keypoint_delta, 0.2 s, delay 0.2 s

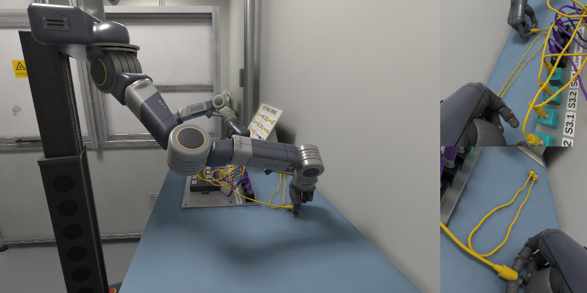R 231 405 689, 0 100 0, 26 0 97, 2, tips 17 34 106, 19 58 108, 7 44 66, -10 41 58, -21 40 53. L 80 302 1029, 4 100 -2, -71 5 71, 10, tips 15 -29 125, 15 -64 126, 6 -43 74, -10 -40 66, -22 -39 59. Base. Camera 405, 0 26 96, 100 1 0

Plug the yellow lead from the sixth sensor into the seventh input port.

R499470500502501504500501495t501507497i501493497m500501497r499501498l500501499 L500500500503499497496500503t500500500i500501500m500500500r500500500l500500499 B500500500
